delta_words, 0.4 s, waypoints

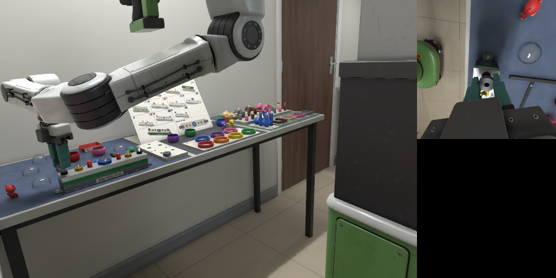R -460 283 831, 0 100 0, -84 0 54, 27. Base. Camera 1171, -2 27 96, 100 7 0

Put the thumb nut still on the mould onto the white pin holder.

R right 26 up 29 away 27 cw 21 close 27 B500500500
